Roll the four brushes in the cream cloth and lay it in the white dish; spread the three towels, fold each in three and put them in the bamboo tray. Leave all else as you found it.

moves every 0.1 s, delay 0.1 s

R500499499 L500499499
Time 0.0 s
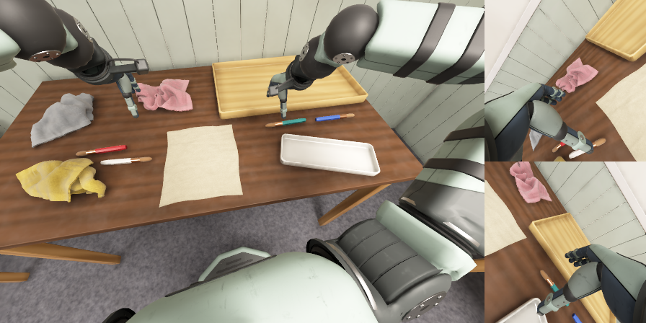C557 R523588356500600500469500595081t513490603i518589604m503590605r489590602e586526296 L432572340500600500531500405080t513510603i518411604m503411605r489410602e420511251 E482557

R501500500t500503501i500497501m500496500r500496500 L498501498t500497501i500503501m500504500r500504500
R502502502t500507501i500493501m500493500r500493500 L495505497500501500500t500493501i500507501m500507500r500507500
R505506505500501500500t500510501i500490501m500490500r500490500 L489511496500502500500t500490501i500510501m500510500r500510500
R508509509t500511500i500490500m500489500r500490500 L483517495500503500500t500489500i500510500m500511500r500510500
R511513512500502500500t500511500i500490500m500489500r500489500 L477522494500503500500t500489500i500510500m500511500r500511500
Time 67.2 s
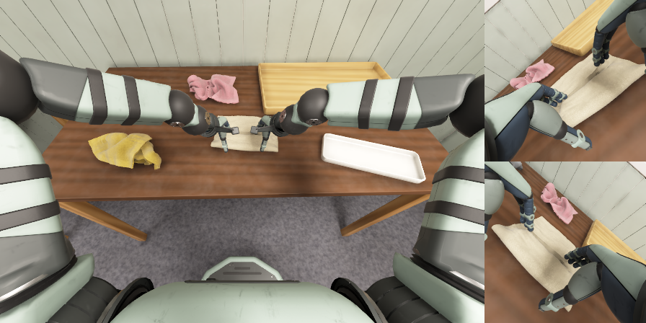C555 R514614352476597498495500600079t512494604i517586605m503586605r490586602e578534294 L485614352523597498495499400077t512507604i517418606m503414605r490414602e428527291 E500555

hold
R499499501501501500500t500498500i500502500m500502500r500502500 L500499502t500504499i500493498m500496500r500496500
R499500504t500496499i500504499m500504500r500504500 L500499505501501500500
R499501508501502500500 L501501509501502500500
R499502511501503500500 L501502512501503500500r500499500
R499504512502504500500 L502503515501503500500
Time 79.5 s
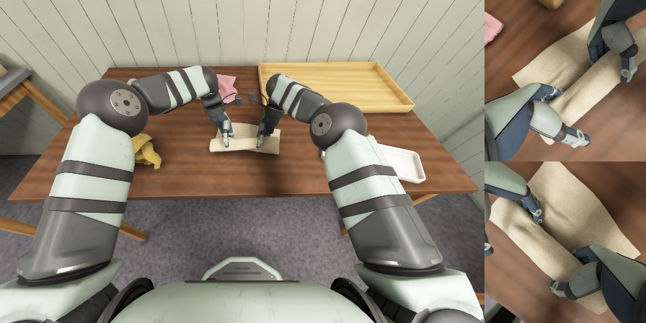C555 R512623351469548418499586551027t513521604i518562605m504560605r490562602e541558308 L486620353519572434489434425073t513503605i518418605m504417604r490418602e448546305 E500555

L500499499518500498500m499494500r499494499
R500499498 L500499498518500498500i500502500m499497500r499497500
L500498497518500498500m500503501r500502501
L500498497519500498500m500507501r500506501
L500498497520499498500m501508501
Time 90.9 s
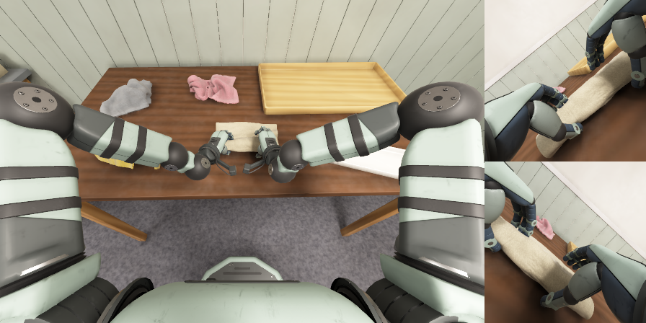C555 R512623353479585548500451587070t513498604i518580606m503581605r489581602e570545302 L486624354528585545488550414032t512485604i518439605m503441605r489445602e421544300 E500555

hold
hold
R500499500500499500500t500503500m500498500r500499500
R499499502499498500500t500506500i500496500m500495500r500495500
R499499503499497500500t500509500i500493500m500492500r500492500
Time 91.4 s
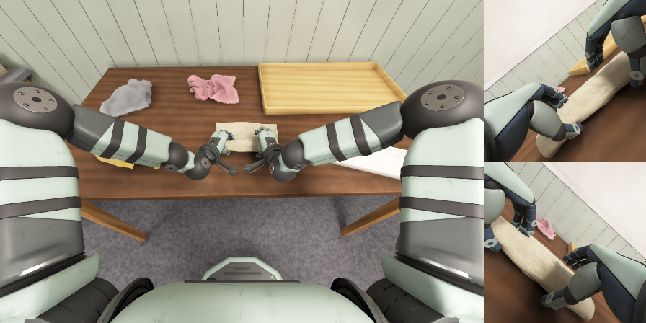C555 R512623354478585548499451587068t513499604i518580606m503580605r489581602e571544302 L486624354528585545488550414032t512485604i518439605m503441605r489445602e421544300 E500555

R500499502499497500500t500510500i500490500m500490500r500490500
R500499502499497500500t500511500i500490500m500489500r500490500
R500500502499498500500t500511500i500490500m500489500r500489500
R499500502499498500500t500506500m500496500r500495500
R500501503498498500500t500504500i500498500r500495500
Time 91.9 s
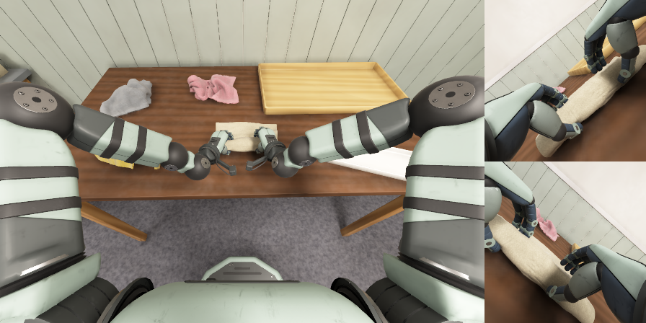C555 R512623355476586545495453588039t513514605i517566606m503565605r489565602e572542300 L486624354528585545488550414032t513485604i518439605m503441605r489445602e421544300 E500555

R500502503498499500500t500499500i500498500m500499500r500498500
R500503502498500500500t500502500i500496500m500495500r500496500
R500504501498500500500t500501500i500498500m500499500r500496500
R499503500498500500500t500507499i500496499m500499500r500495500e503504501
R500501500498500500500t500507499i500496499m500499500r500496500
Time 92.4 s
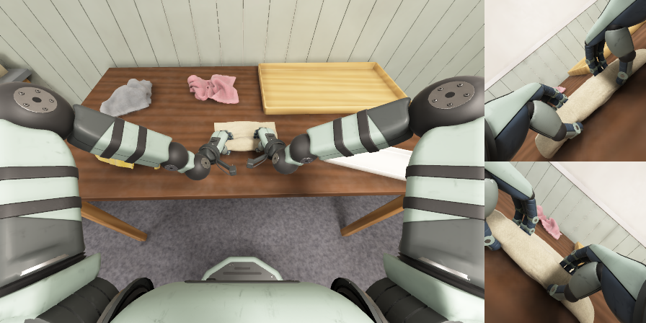C555 R512625357475588541494457590035t513515605i517561606m504562605r489560602e572542300 L486624354528585545488550414032t513485604i518438605m504442605r489445602e421544300 E500555

R500500500
Rt500505500r500498500
Ri500497500
Rt500506500m500499500r500497499
R500500499t500506499m500498500
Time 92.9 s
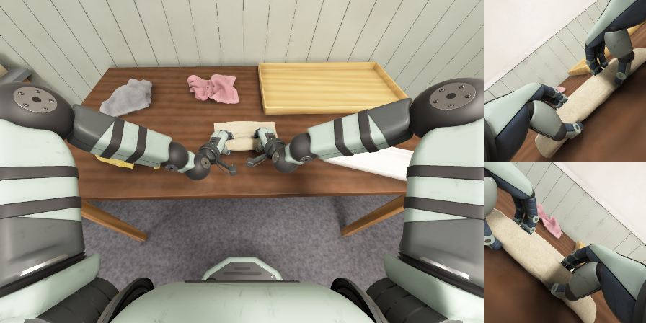C555 R512625357475589540494458590030t512518605i518559605m504561605r489558603e573543300 L486624354528585546488550414032t513485604i518438605m504442605r489445602e421544300 E500555

Ri500497500r500496499
Rt500505499
Rt500504500
hold
Rt500504500
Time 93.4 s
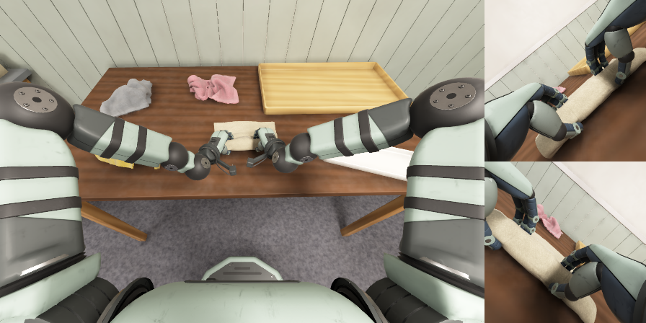C555 R512625357475588540494458590029t512518605i518559606m504559605r489557602e573543300 L486624354528585546488550414032t513485604i518438605m504442605r489445602e421544300 E500555

Rr500496500
R500500497m500499500 L500499497 B502500500
R500500494 L500499494 B505500500
R500501491t500504499r501496499 L500499491 B508500500
R500501489 L500500489 B511500500
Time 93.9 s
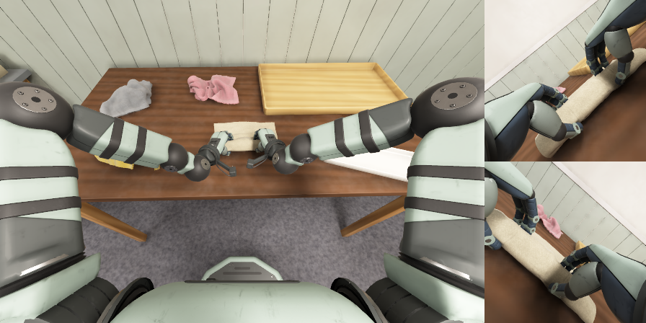C555 R512625356475588540494458590029t512517605i518558606m504559605r489556603e573543300 L486624353528585546488550414032t513485604i518438605m504442605r489445602e421544300 E500555

R500501487 L500500487 B513500500
R500501486 L500500485 B514500500
R500500486 L500499486 B514500500
R500500486 L500499486 B513500500
R500500489 L500499488 B511500500
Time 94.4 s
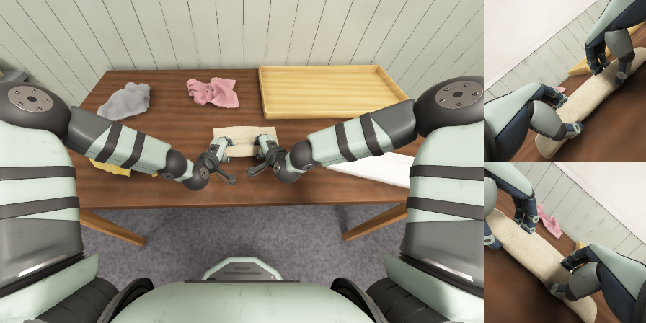C555 R512625349475589539494458590029t513517605i518558606m504559605r489555603e573542299 L486624346528584546488550414032t513485604i518438605m504442605r489445602e421544299 E500555

R500500491 L500499491 B509500500
R500500493 L500499493 B506500500
hold
L500499498
hold
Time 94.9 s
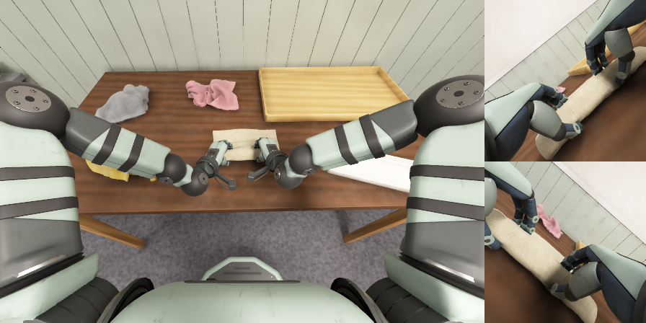C555 R512625345475589539494458590029t513517605i518558606m504558605r489555603e573541300 L486624343528585546488550414032t513485604i518438605m504442605r489445602e420543299 E500555

hold
hold
R500499499
R500499499t500504500
R500499500499500500500t500507499i500497499 L501499499499500500500
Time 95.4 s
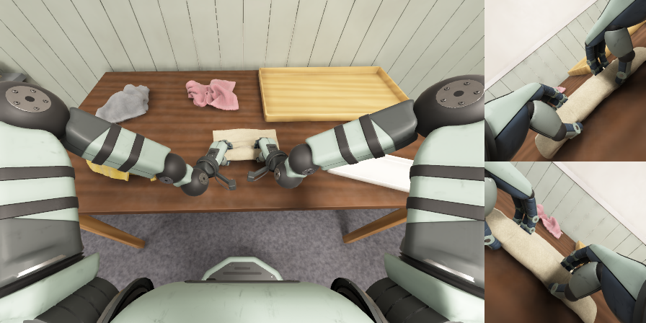C555 R512625346475589539494458590029t513517605i518558606m504558605r489555603e573541300 L486624343528585546488550414032t513485604i518438605m504442605r489445602e420544299 E500555

R500498500496500500500t500509499i500496499m500499500 L501498500496500500500
R499497501494500500500 L501496501493500500500
R499497501492500500500 L500496501492501500500e492499496
R500496501491500500500t500505499i500498500m500498500r500498500 L500496502491500500500t500496500i500503500m500501500r500501500e494497496
R500496502490500500500i500498500r500498500 L500496502490500500500t500497500m500502500r500502500e498494496
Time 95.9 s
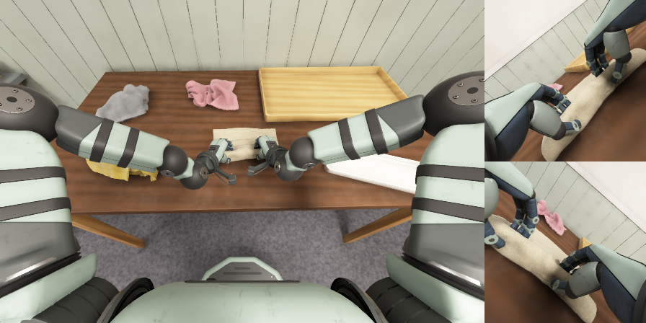C555 R512624346476592530493467594019t513524604i518554605m504558605r490553602e573539299 L486623343528589537488541410024t513480604i518442604m504442605r489446602e418543298 E500555

R500496502489500500500 L500496502489500500500i500502500
R500496502488500500500m500499500r500497499 L500496503488500500500i500502500m500502500r500502500
R500496503487500500500t500502500 L500497504487500500500r500502500
R500497504487500500500t500501500 L501497505487500500500
R500497504486500500500r500498500 L501497505486500500500t500501500m500501500r500502500
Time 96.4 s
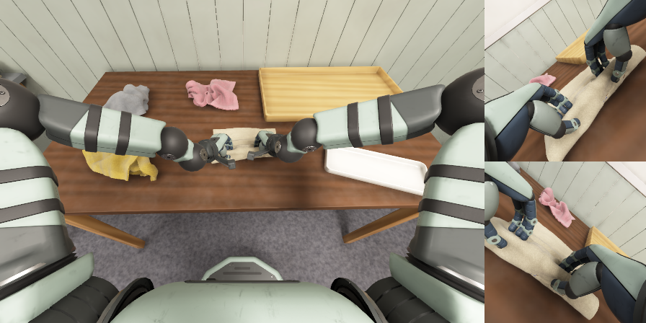C555 R512623347476597510493488599018t512524604i518554605m504555605r490551602e575536296 L486622345528594517488521403019t513477604i518445605m504445605r489448602e417539296 E500555

R500497504486500500500 L500497504486500500500
R500497505486500500500t500501500 L500497504485500500500
R500498505485500500500 L500497505485501500500t500501501i500497501m500497500r500496500
R500498504485500500500 L500498506485501500500t500502501i500496501m500496500r500491500
R500498504487500500500 L500499505487500500500
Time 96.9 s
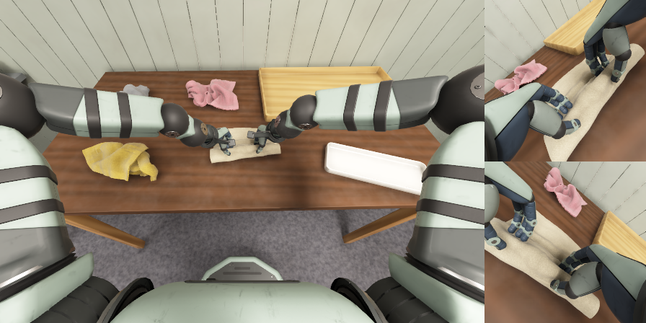C555 R512622349476596484494515599019t512523604i518553605m504555605r489550602e573535296 L486620347529595491488494401022t513479604i518444605m504444605r489448602e418537295 E500555

R500499502493500500500 L500499502493500500500
hold
R500499498t500501500
Ri500500501 Lt500501500m500499500r500499500
R500496500t500497500i500504500m500503500r500504500 L500496499t500504500i500496500m500496500r500496500
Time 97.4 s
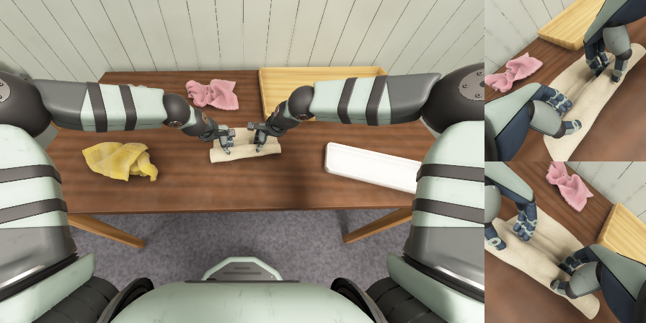C555 R512622350476594475494524597019t512523605i518553605m504555605r489550602e571536297 L486620348529594482488485402026t513480605i518441606m504441605r489441602e420537296 E500555

R500491500t500491500i500511500m500510500r500510500 L500492499t500508500i500492500m500492500r500492500
R502481495t500487500i500515500m500513500r500519500 L500484496t500510500i500490500m500490500r500490500
R504475490t500489500i500512500m500511500r500515500 L499478492
R504481487504498499500r500510499 L499481488503500502500
R503492486509496498500 L499490486507501503500
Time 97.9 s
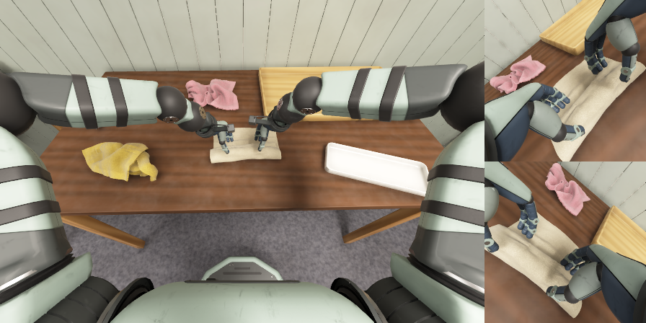C555 R513614348476594476493523597045t512511605i518568605m504569605r489568603e573532294 L486613346528594483488486402046t512490605i518431606m503431605r489431602e419534293 E500555

R502498486512495498500 L500497486510501504500
R502499487513495498500 L499499487511501504500
R501500487513495497500 L499499487511501504500
R501500487513495497500 L499500486511501504500
R500500487513495497500 L500500487511501504500
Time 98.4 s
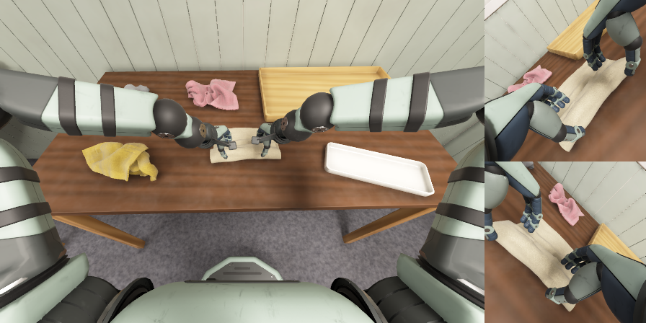C555 R513613342482598495485502599048t512509605i518570605m504570605r489570602e577528290 L485612340521598500487503401047t512491605i518431606m503430605r489430602e419529289 E500555

R500501488512495497500 L500501488511501505500
R500502489512495497500 L500501488511501505500
R501502489513495498500 L499501488511500504500
R500502489513495498500 L499502488511500504500
R499502490513495497500 L500503489511501505500
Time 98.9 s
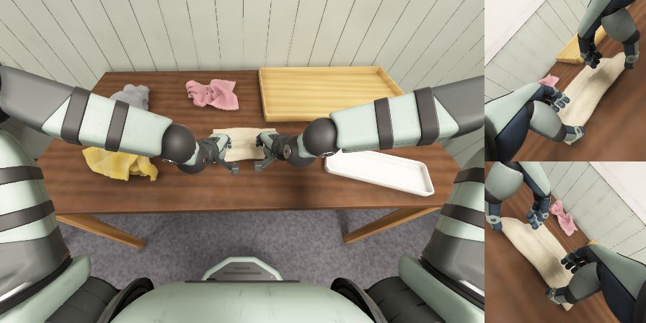C555 R514614337485597517476480595048t512509605i518570605m504570605r489570602e577527288 L484613335514597520484522404047t512491605i518431606m503430605r489430602e426525289 E500555

R499503492512495497500e498507507 L500503490510501504500
R499503494510496498500 L500503492509501503500
R499502496507497499500 L500502494506500503500
R499502497504498499500 L500501496504500502500
L500500497
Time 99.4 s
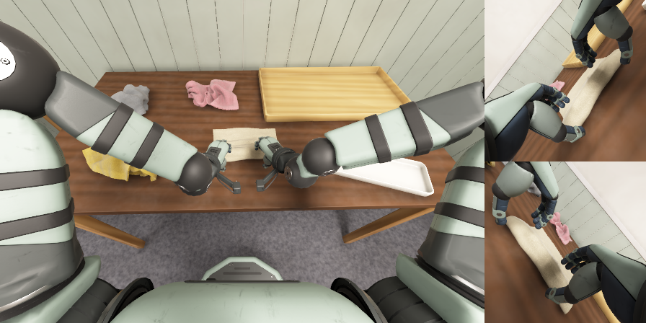C555 R513616334487593533468464588048t512509605i518570605m504570605r489570602e576530291 L484614331507593535481536408047t512491605i518431606m503430605r489430602e441523290 E500555

hold
hold
hold
hold
hold
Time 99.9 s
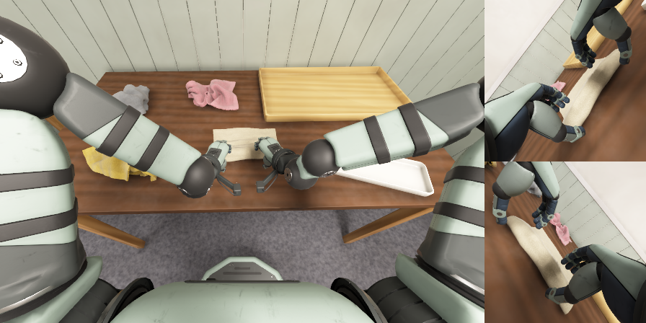C555 R513616334487593533467464588048t512509605i518570605m504570605r489570602e576530291 L484614331507593535481536409047t512491605i518431606m503430605r489430602e442523290 E500555

hold
hold
hold
Li500499500
Lt511495501i500492499m500497501
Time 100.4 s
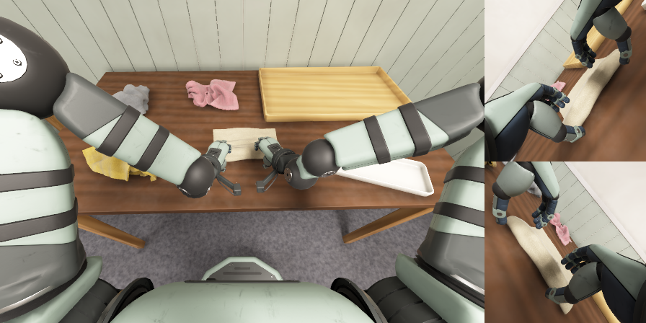C555 R513616334487593533467464588048t512509605i518570605m504570605r489570602e576530291 L484614331507593535481536409047t512491605i518431606m503430605r489430602e442523290 E500555

Lt534477495i501481497m500487501r500492500
Lt545457482i503462486m500467498r499476498
Lt533443468i504462481m500455488r497459488
Lt500441461i503471481m500458480r497463484
Lt489461473
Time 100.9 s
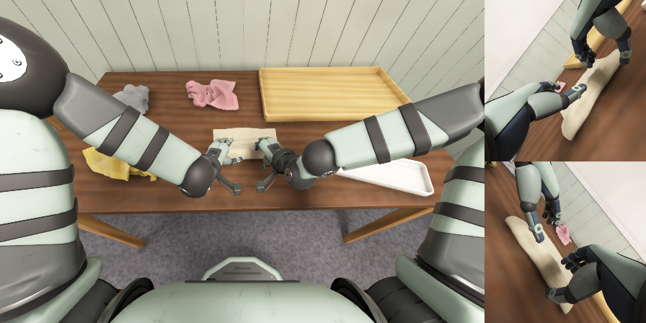C555 R513616334487593533467464588048t512509605i518570605m504570605r489570602e576530291 L484614331507593535481536409040t563442583i521390591m503390600r487397596e442523290 E500555

Lt487482487i501494493
Lt493494496m500496496r499494494
hold
Rt511505501i500507500m500503501 Lr499496496
Rt534523496i502522496m500513501r500507500
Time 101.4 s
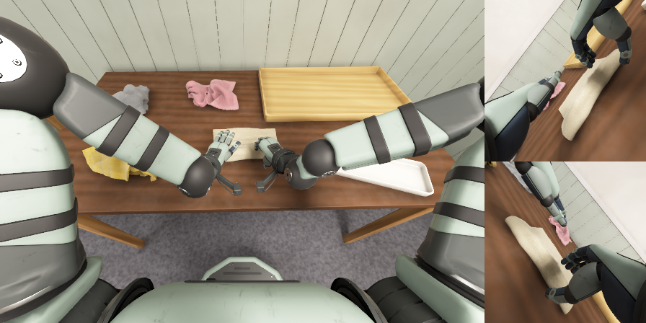C555 R513616334487593533467464588048t513509605i518570605m504570605r489570602e576530291 L484614331507593535481536409024t548413562i522380581m503372586r485380583e442523290 E500555

Rt545543482i503537487m500533498r498525498 Lt499500500
Rt534557467i504538481m500545488r497541488
Rt500559461m500542480r497537484
Rt487541471r498521487
Rt488519486i501506494r499509492
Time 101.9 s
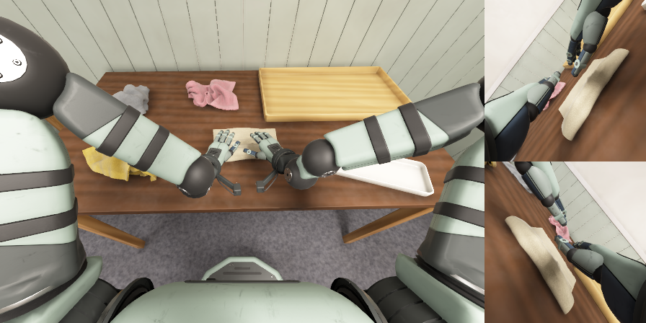C555 R513616334487593533467464588030t557576570i522615587m503622592r486613590e576530291 L484614331507593535481536409024t546413562i522380581m503372586r485378582e442523290 E500555

Rt494506496i501505495m500504496r499506495
Rt497501501
R499501499r500503497 L500501499
R499503500 L500504500e497507505
R499508502t501500500 L499509502
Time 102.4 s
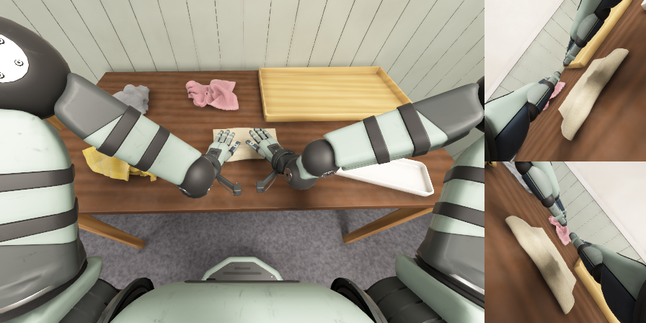C555 R513616335487593533467464588025t547587563i523621582m503628586r485621583e576530291 L484615331507593535481536409024t547413562i522380581m503372586r485378582e442523290 E500555

R499513503 L499513504
R499516503 L499517504
R499518503501500500500t499500500 L500520502
R499519502 L500521501
R499519501t498501500 L500520500
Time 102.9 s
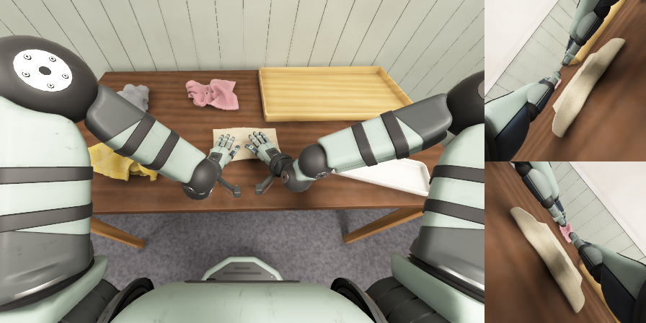C555 R513624336487593534467464587026t549586562i523621582m503628586r486621582e576536295 L484623333507593535481536409024t547413562i522380581m503372586r485378582e443529296 E500555

R499518500 L499518500
R500516500 L500516499
R500511500t499500500 L500512499
R500506499 L500507499
R499502499 L500503499
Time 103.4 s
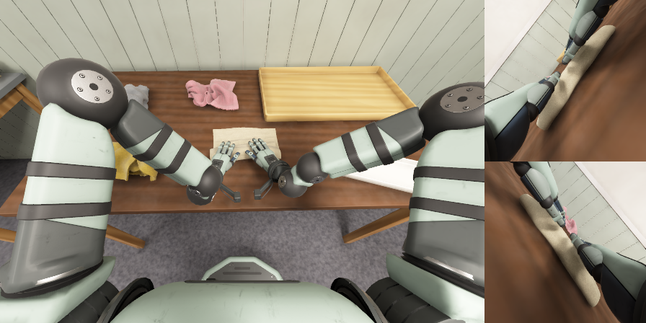C555 R513632337487593534467464587025t546587563i523621582m503628586r486621582e576544299 L484631334507593535481536409024t547413562i522380581m503372586r485378582e446537300 E500555

Rt501500500
hold
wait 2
R499500499 L500500498
hold
R500501499
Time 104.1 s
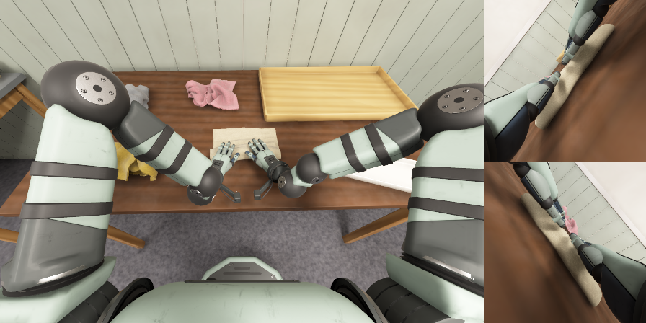C555 R513633337487593534467464587025t547587563i523621582m503628586r486621582e576544300 L484632334507593535481536409024t547413562i522380581m503372586r485378582e446538301 E500555

L500500498
R500500499 L500501498
R500500499
R500501498
L500500499
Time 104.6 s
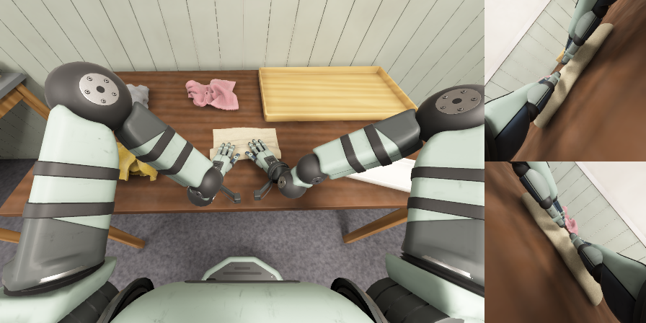C555 R513633337487593534467464587025t547587563i523621582m503628586r486621582e576545300 L484633334507593535481536409024t547413562i522380581m503372586r485378582e447538301 E500555

R499500499 L500501499
R499500501 L499501500
R499501503 L499501502
R499501504 L499500504
R499501504 L500501504
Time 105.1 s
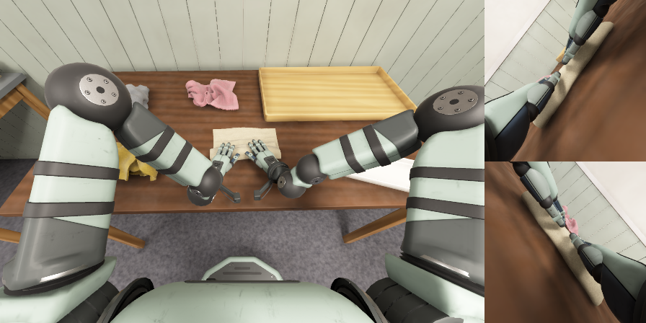C555 R513634338487593534467464587025t547587563i523621582m503628586r486621582e576545300 L484633335507593535481536409024t547413562i522380581m503372586r485378582e446539302 E500555

R499501504501500500500 L500501504501500500500
R499501505 L500501504
R499501505 L500500505501500499500
R499501505501500500500 L499500505
R499501505 L499501504501500500500
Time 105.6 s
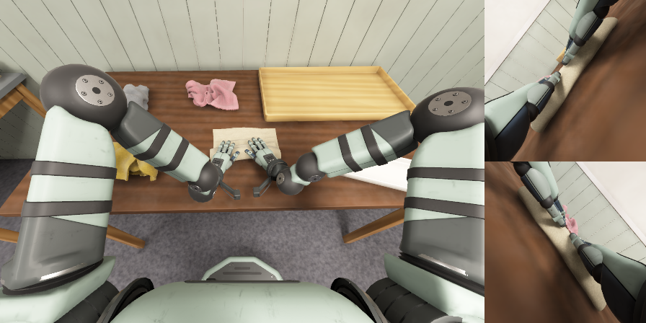C555 R513635341487593535467463587025t547587563i523621582m503628586r486621582e576546301 L484634338508593536481537409024t547413562i522380581m503372586r485378582e444539302 E500555

R499501505 L499501504
R499501505 L500501505
R500501505501500500500t499500500 L499500505501499500500
R500500505 L499500505
R499500505 L500501505501500500500
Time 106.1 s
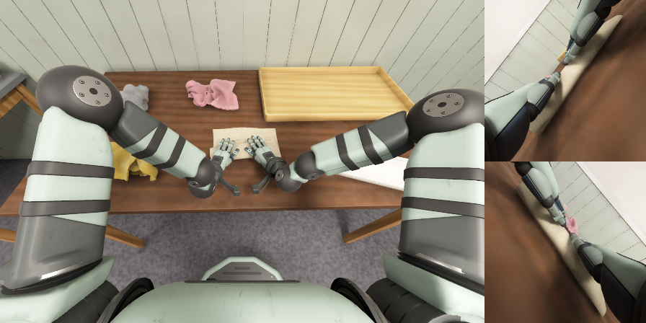C555 R512636344487592536467462587025t547587562i523621582m503628586r486621582e576547301 L483635341507593537482538409024t547413562i522380581m503372586r485378582e442540302 E500555

R499501505 L500501505
R499501505501500501500 L500501505
R500501505 L500500505
R500501505 L499500505501500500500
R499501505 L499500505
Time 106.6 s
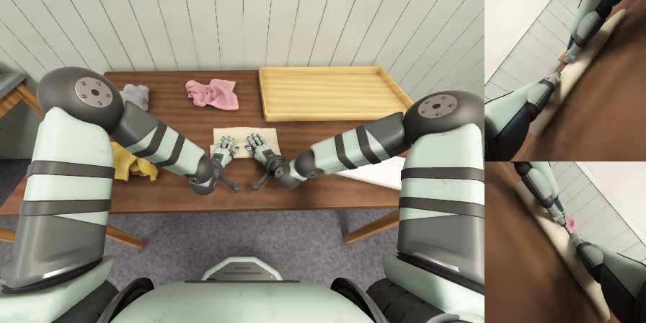C555 R512636347486592537468461586025t546587562i523621582m503628586r486621582e575548302 L483635344508592538482539410024t547413562i522380581m503372586r485378582e442540302 E500555

R499501505501500500500 L499501504
R499500505 L500501505
R499500505 L500501505501500499500
R499501505 L500500505
R499501505501500500500 L499500504
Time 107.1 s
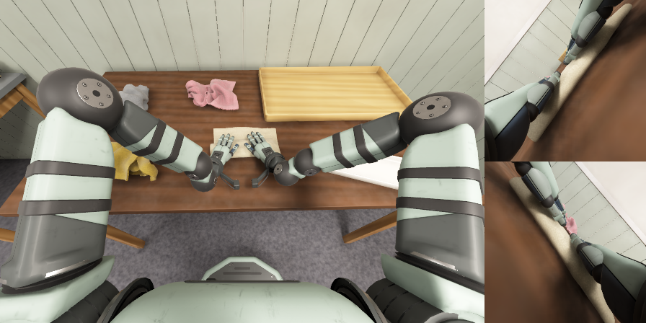C555 R512637350486592538468460586025t546587562i523621582m503628586r486621582e575549302 L483636347508592539482540410024t547413562i522380581m503372586r485378582e441541302 E500555

R500501504 L499500504
R500500502
hold
hold
hold
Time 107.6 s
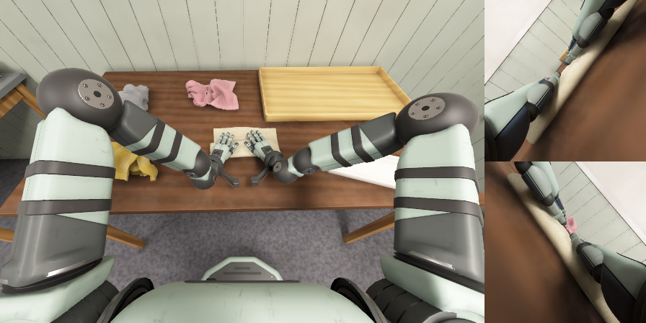C555 R512638352486591538468459585025t546587562i523621582m503628586r486621582e574550303 L483636349508592539482540410024t547413562i522380581m503372586r485378582e441541302 E500555

R500500499 L500500499
hold
R500501499 L500501499
hold
R499501501 L500501501501500500500
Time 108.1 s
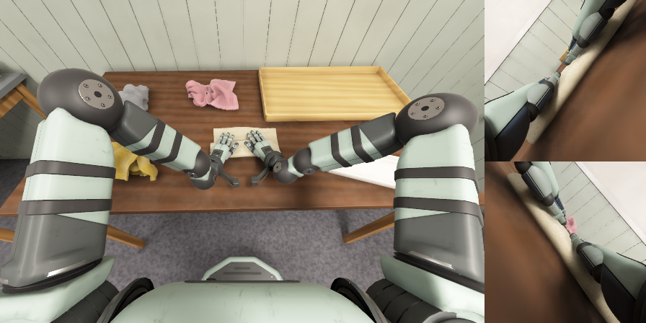C555 R512638352486591538468459585025t546587562i523621582m503628586r486621582e574550303 L483637349508592539482540410024t547413562i522380581m503372586r485378582e441541302 E500555

R499501503 L500501503
R499501505t501500500 L500501504
R500501506 L500501505
R500501505501500500500 L499501505
R500501505 L499500505
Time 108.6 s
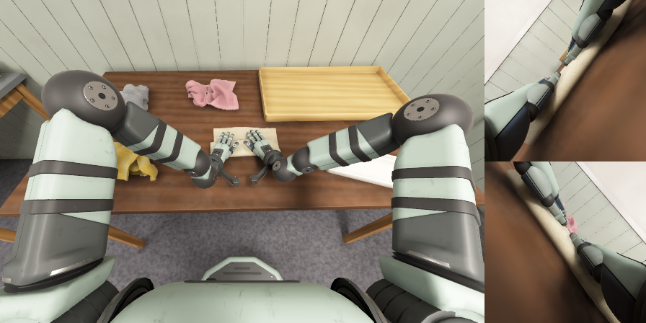C555 R512639354486591538468459585025t547587562i523621582m503628586r486621582e573551303 L483637351508591540482541411024t547413562i522380581m503372586r485378582e442542303 E500555

R499501505t499500501 L499501505
R499501506 L500501506501500500500
R500501506t500499501 L499501505
R500501506t499500501 L499501505
R500501505500500500500t499500501 L499501505
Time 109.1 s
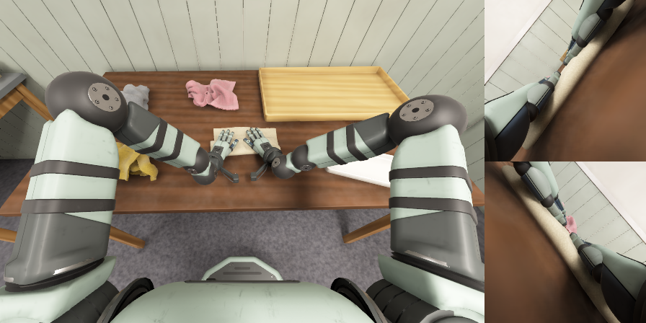C555 R511639358486591539468458585025t547587562i523621582m503628586r486621582e572552304 L482638354509591541482542411024t547413562i522380581m503372586r485378582e442542303 E500555

R499501505 L499501506
R499502505t500499501 L499501506t499500501
R499501505501500500500t501499501 L500501505
R500501505t500499501 L500500505501500501500
R500502506 L499501506
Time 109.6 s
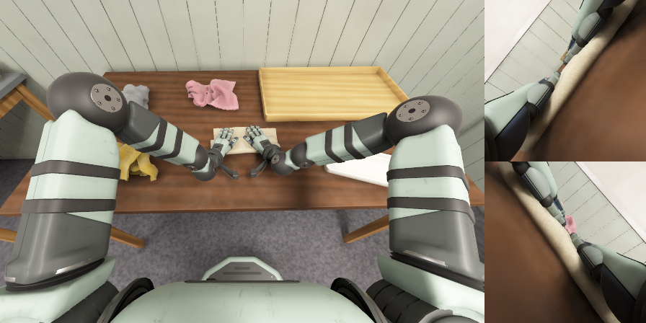C555 R511639361485590540468457585025t547587562i523621582m503628586r486621582e572552305 L482638358509591541482542411024t547413562i522380581m503372586r485378582e442543304 E500555

R500502506t499500501 L499501506
R499501505 L499501505
R499501505 L499501505t500501502
R500501505 L499501506
R500501505t499499502 L499501506500500500500
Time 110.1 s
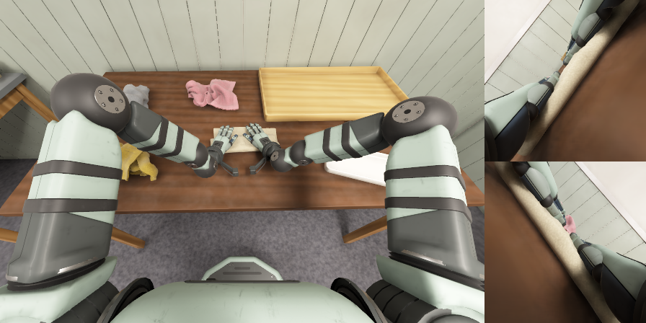C555 R511639364485590540468457584024t547587562i523621582m503628586r486621582e571553305 L482638361508590542482543411024t546412562i522380581m503372586r485378582e443543304 E500555

R500501506501500499500t500499502 L499501505
R500501506t499499502 L499501505
R500502506t499500501 L499501506t499501501
R500502506 L499501506501500501500
R499502505 L499501506t499501501
